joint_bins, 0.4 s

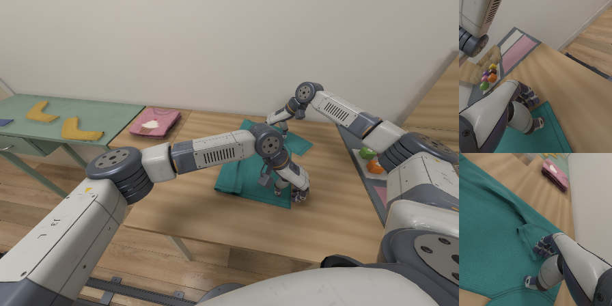R joints 64 61 -59 80 94 -72 -38, 586 -381 27, -9 -11 -99, 62 77 -14, 55, tips 15 12 125, 21 82 125, 4 82 125, -13 82 122, -28 84 109. L joints 78 -14 -87 81 97 -62 -34, 316 -275 35, 1 1 -100, 55 83 1, 30, tips 15 -24 124, 21 -69 125, 4 -70 125, -13 -70 121, -28 -72 110. Torso joints 580. Base. Head -18 46. Camera 127 -25 493, 66 -22 -72, -31 -95 0

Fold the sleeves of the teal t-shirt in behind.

125 135 131 127 132 127 120 147 128 128 128 128 128 128 128 128 128 128 128 128 128 128 128 128 128 128 128 128 128 128 80 128 128 128 128 128 128 128 128 128 128 128 128 128 128 128 128 128 128 128 128 128
